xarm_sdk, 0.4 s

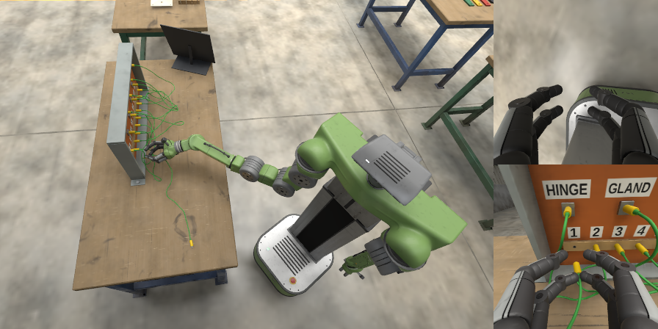R 500 -795 946, 82 -48 -31, -50 -87 0, 22, tips 18 -19 147, 18 19 146, -18 13 144, -18 -3 141. L -147 274 412, -27 11 -96, 96 1 -27, 40, tips 18 28 147, 18 -28 147, -18 -28 147, -18 28 147. Base. Camera 621 -3 2112, -36 -34 -87, -78 62 8
right.set_servo_cartesian([500.1, -794.8, 945.6, 180.0, -72.1, -30.1])
right.set_gripper_position(149)
right.move_thumb(18.4, -18.9, 146.7)
right.move_index(18.4, 19.2, 146.5)
right.move_middle(-18.4, 13.2, 144.3)
right.move_ring(-18.4, -3.0, 140.6)
left.set_servo_cartesian([-146.8, 273.9, 411.7, -164.0, -6.4, 88.5])
left.set_gripper_position(269)
left.move_thumb(18.4, 27.8, 146.6)
left.move_index(18.4, -28.0, 146.6)
left.move_middle(-18.4, -28.0, 146.6)
left.move_ring(-18.4, 27.9, 146.6)
base.move(0.0, 0.0, 0.0)

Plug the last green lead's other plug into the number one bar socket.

right.set_servo_cartesian([524.6, -800.8, 946.7, 185.0, -80.7, -42.1])
right.move_thumb(18.5, -19.0, 146.7)
right.move_index(18.4, 19.4, 146.5)
right.move_middle(-18.4, 1.4, 139.3)
right.move_ring(-18.4, 9.7, 133.3)
left.set_servo_cartesian([-146.9, 273.9, 411.6, -164.0, -6.4, 88.5])
left.set_gripper_position(272)
left.move_thumb(18.4, 28.0, 146.6)
left.move_index(18.4, -28.4, 146.2)
left.move_middle(-18.4, -28.4, 146.2)
left.move_ring(-18.4, 28.3, 146.2)
base.move(0.1, -0.1, 0.0)
